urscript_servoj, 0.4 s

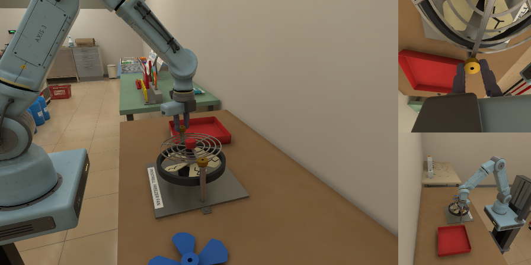R joints -12 29 -6 111 -8 48 58, 523 58 139, 0 0 -100, -93 -38 0, 25. Torso joints 521. Base. Camera 356 -621 429, 28 87 -41, 95 -31 -2
servoj([-0.2017, 0.4982, -0.1059, 1.9344, -0.1332, 0.8347, 1.0121])
rq_move(165)
set_torso([0.521])
set_base([0.000, 0.000, 0.0000])

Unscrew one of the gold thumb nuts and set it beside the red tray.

servoj([-0.1556, 0.4877, -0.0325, 1.9503, -0.1867, 0.8109, 0.7946])
rq_move(198)
set_base([0.000, 0.000, 0.0001])
